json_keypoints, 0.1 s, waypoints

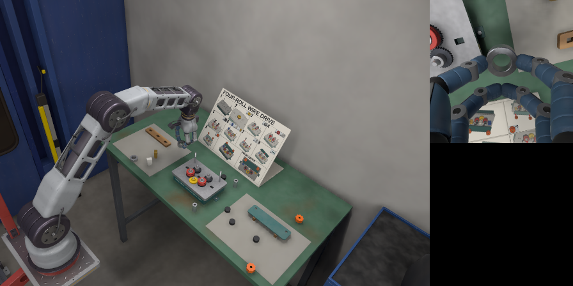R 950 25 141, 2 8 -100, 22 97 8, 29, tips 18 -22 146, 18 24 146, -18 5 141, -18 -5 141. Base. Camera 125 -819 1156, 59 48 -65, 69 -72 9
{"arm": {"points": [948.4, 15.6, 260.8, 944.8, 1.1, 139.2, 955.7, 49.2, 143.2], "thumb": [18.2, -21.7, 146.2], "index": [18.4, 23.8, 146.1], "middle": [-18.4, 5.5, 140.8], "ring": [-18.4, -5.3, 140.8]}, "base": [0.0, 0.0, 0.000]}

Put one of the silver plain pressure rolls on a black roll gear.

{"arm": {"points": [945.4, -22.0, 267.7, 944.0, -24.9, 146.5, 952.2, 8.5, 150.5], "thumb": [18.2, 0.9, 137.1], "index": [18.4, -8.7, 132.1], "middle": [-18.4, -7.1, 134.3], "ring": [-18.4, 7.3, 134.2]}, "base": [-0.6, 0.0, 0.000]}
